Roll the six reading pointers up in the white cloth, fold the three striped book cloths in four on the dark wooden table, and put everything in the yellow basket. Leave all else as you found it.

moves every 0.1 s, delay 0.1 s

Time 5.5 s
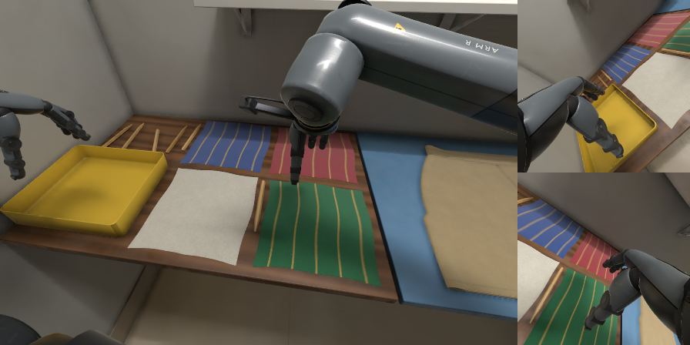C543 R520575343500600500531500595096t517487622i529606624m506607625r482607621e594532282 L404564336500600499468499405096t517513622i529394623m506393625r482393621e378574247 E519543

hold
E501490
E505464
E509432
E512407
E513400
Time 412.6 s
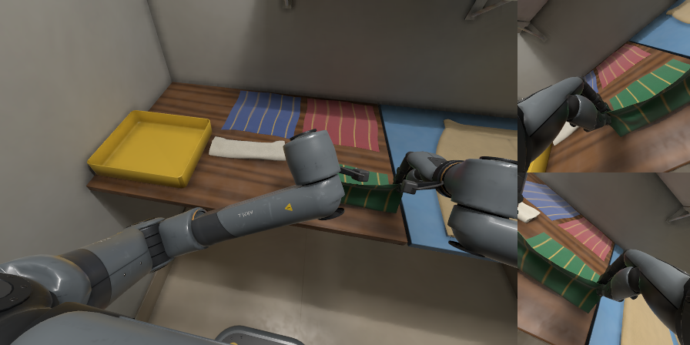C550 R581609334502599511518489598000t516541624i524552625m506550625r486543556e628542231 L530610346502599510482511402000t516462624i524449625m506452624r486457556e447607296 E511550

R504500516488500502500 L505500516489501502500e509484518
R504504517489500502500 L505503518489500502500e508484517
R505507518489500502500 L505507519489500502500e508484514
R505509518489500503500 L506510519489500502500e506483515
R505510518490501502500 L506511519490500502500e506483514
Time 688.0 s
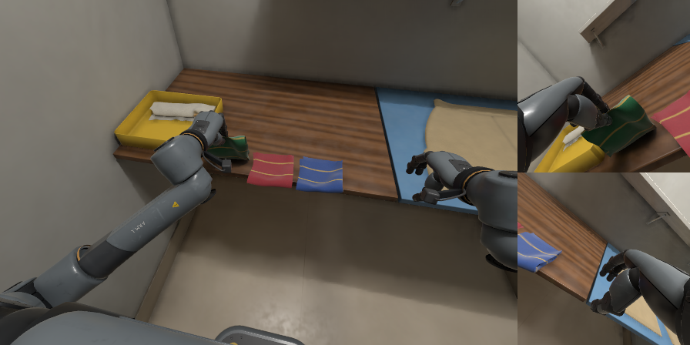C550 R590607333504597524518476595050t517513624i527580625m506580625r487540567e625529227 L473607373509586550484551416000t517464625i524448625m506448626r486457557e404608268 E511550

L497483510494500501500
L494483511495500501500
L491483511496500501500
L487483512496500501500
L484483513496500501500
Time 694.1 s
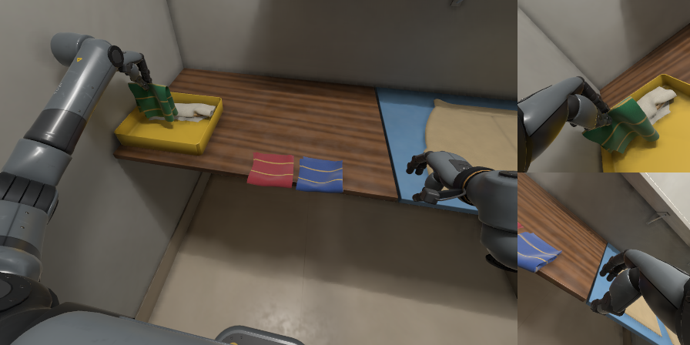C550 R590607333504597524518476595050t517513624i527580625m506580625r487540567e625529227 L409597422505596526482526405000t517464625i524448625m506448627r486457557e402580300 E511550

L501507507504500499500
L501508508504500499500
L501509508504500499500
L500510506504500499500
L500508503503500500500
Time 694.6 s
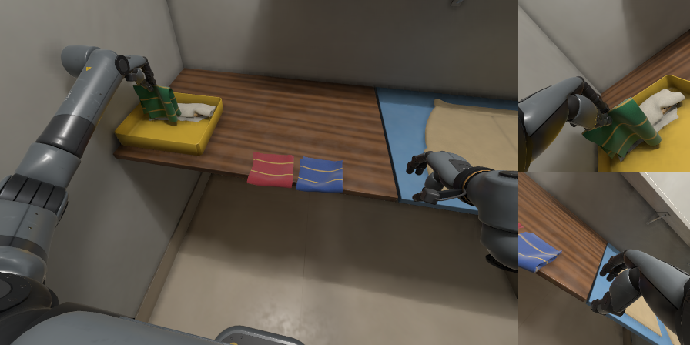C550 R590607333504597524518476595050t517513624i527580625m506580625r487540567e625529227 L410601426507594533483534407000t517464625i524448625m506448627r486457557e404582301 E511550

L500507499
L499505494
L498503489499500500500
L497502486498500500500
L497503486497500500500
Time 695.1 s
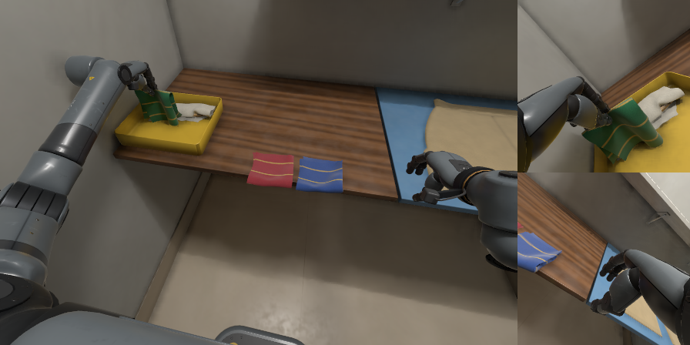C550 R589607333504597524518476595050t517513624i527580625m506580625r487540567e625529227 L409605425507593535482535408000t517464625i524448625m506448627r486457557e403585298 E511550

L497504487497500501500
L497504488497500501500
L498504489497500500500
L498504490497500500500e493498494
L499503491497500501500
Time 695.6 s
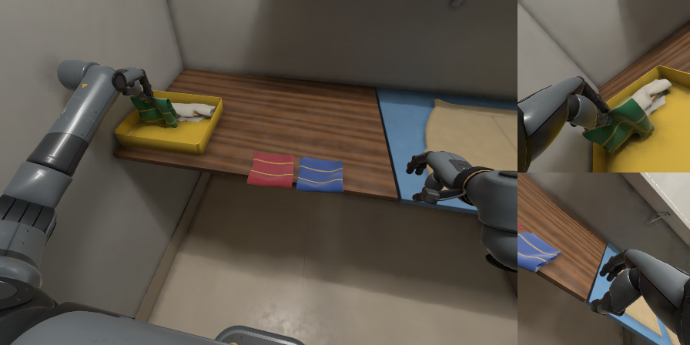C550 R589607333504597524518476595050t517513624i527580625m506580625r487540567e625529227 L408607418506595530482531406000t517464625i524448625m506448627r486457557e400586293 E511550

L499503492497500501500
L499503494498500500500
L499502496498500500500
L499502496
hold
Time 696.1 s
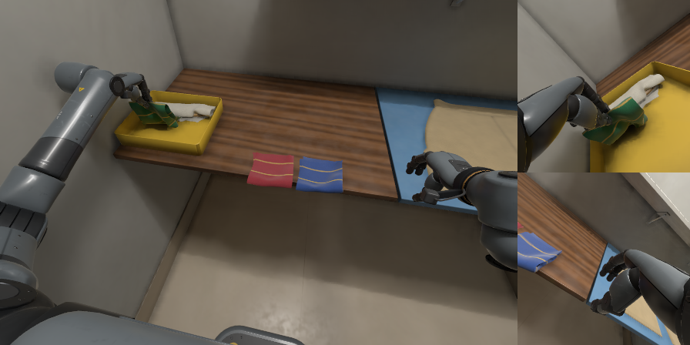C550 R589607333504597524518476595050t517513624i527580625m506580625r487540567e625529227 L407609414505596526483526405000t517464625i524448625m506448627r486457557e397586291 E511550

hold
hold
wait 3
L500500498499500500500
L500501497
L499502496499500500500
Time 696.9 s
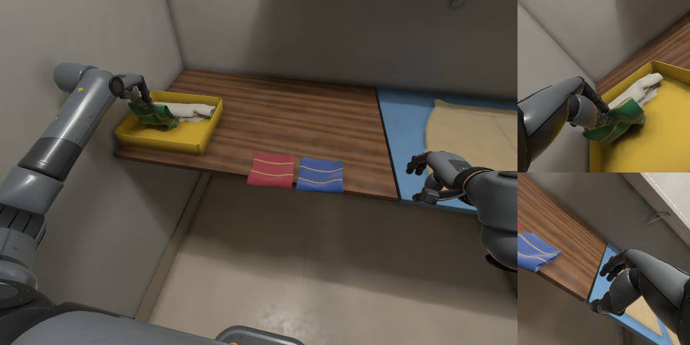C550 R590607333504597524518476595050t517513624i527580625m506580625r487540567e625529227 L407609413505597525482525405000t517464625i524448625m506448627r486457557e397586291 E511550

L499502494498501501500
L499503492497501501500
L498504491497500501500
L498504491497500501500
L498504491496500501500
